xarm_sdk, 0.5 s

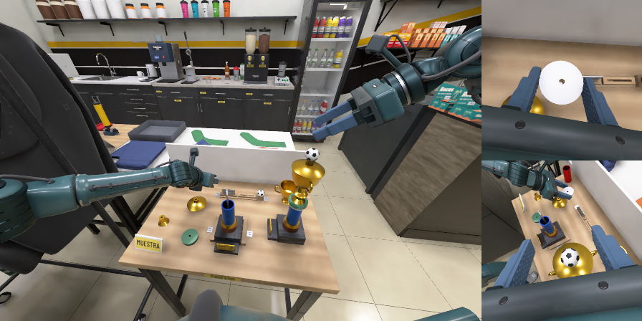R 416 -246 417, 42 64 -64, 84 -54 0, 74. L 618 27 123, 63 -32 -70, -46 -89 0, 52. Base. Camera 116 -15 560, 81 -14 -57, -17 -99 0
right.set_servo_cartesian([416.3, -246.4, 417.3, -180.0, -50.1, 57.0])
right.set_gripper_position(571)
left.set_servo_cartesian([618.4, 27.4, 122.6, -179.8, -45.2, -27.5])
left.set_gripper_position(406)
base.move(0.0, 0.0, 0.0)

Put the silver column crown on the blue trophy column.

right.set_servo_cartesian([416.5, -246.2, 417.1, -179.9, -50.1, 56.9])
left.set_servo_cartesian([529.7, -25.0, 198.8, -179.9, -45.0, -44.7])
left.set_gripper_position(328)
base.move(-0.1, 0.3, 0.0)
